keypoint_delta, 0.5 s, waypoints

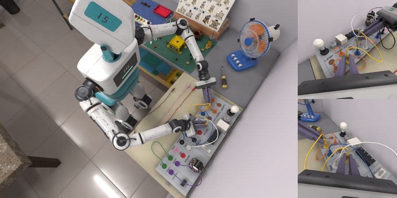R 299 1024 261, 80 57 17, 21 0 -98, 12. L 348 1023 406, 21 58 -79, -97 0 -26, 12. Base. Camera 1096, -5 91 40, 100 6 0

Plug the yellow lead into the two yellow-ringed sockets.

R501514501502501488497501511 L500515500512498503489498497
